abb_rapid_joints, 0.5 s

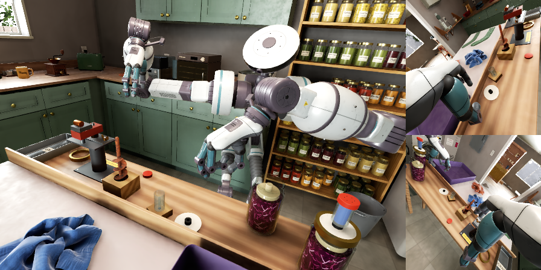R joints -35 68 120 127 103 -97 17, 371 -548 324, 0 0 -100, 100 0 0, 119, tips 21 -14 152, 30 130 154, 6 130 155. L joints 128 18 -75 92 86 -68 12, 740 -195 199, 0 -1 -100, -44 90 -1, 35, tips 24 -20 140, 23 -97 146, 9 -54 93. Torso joints 285. Camera 1233 -229 532, -91 -4 -41, -7 100 7
T_ROB_R: MoveAbsJ [-34.7,68.1,120.1,126.9,103.5,-97.0,17.5], vmax, fine, tool0;
T_ROB_R: g_MoveTo 119.0;
T_ROB_R: Set_thumb [21.3,-13.5,151.9];
T_ROB_R: Set_index [30.0,129.6,153.6];
T_ROB_R: Set_middle [5.7,130.2,154.5];
T_ROB_L: MoveAbsJ [128.3,17.5,-75.2,92.0,85.8,-68.4,11.8], vmax, fine, tool0;
T_ROB_L: g_MoveTo 34.6;
T_ROB_L: Set_thumb [23.5,-20.5,140.5];
T_ROB_L: Set_index [22.7,-97.2,146.0];
T_ROB_L: Set_middle [8.7,-53.9,92.7];
Set_torso [285.4];

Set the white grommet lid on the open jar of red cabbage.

T_ROB_R: MoveAbsJ [-34.7,68.1,120.1,126.9,103.5,-96.9,17.5], vmax, fine, tool0;
T_ROB_L: MoveAbsJ [122.7,8.5,-74.3,79.0,94.2,-67.6,-16.2], vmax, fine, tool0;
T_ROB_L: g_MoveTo 22.0;
T_ROB_L: Set_thumb [23.9,-27.4,133.0];
T_ROB_L: Set_index [24.7,-85.4,135.4];
T_ROB_L: Set_middle [8.7,-53.9,92.8];
